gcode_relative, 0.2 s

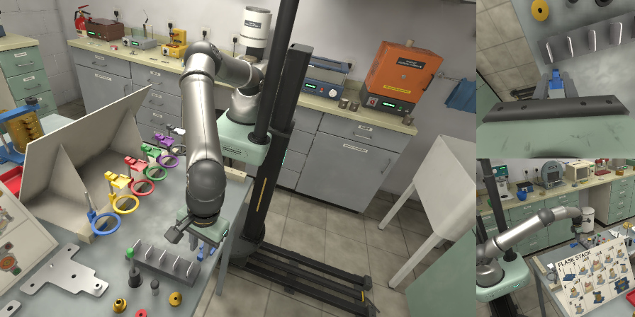R -59 651 49, 0 0 -100, 98 -18 0, 26. Base. Camera -189 986 591, 18 -79 -58, -94 -32 14

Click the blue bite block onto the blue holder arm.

G91 G1 X-0.2 Y0.0 Z-11.2
